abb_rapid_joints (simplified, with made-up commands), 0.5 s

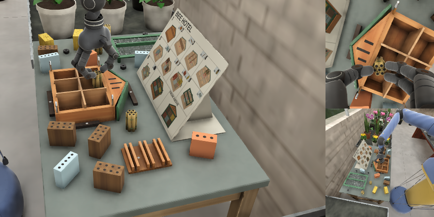R joints 95 58 -124 117 -61 -11 -46, 600 -377 96, 1 1 -100, -98 -20 -1, 25, tips 0 -26 159, 15 21 161, -15 21 161. Torso joints 893. Base. Camera 281 -1409 754, 40 69 -60, 89 -45 7
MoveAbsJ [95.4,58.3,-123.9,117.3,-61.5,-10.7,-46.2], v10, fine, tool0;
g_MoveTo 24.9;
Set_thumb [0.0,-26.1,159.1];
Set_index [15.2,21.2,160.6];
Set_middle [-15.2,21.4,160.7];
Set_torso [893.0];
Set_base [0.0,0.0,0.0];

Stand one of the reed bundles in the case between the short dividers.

MoveAbsJ [94.0,58.0,-124.0,116.6,-60.4,-11.5,-46.8], v30, fine, tool0;
g_MoveTo 9.9;
Set_thumb [0.0,-14.0,153.0];
Set_index [15.2,10.3,154.7];
Set_middle [-15.2,10.5,155.7];
